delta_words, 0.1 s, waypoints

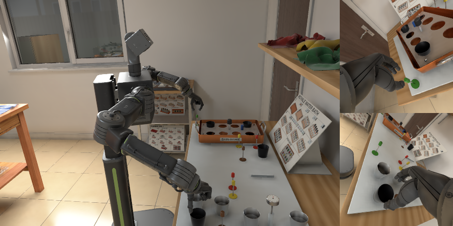R 60 600 711, 0 100 0, 62 0 78, 66, tips 13 0 105, 20 78 106, 6 79 106, -8 34 55, -18 33 50. L 147 580 1611, -1 100 0, -100 -1 -3, 27, tips 13 -20 104, 20 -60 105, 5 -59 105, -8 -34 56, -18 -33 50. Base. Camera 709, -2 35 94, 100 6 0

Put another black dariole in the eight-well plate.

R down 42 tipright 1 close 7t500504500i500496500m500496500r500500499l500500500 L right 0 tipaway 0 close 1t500501500i500500500m500501500r501500500l499499499 B500500500
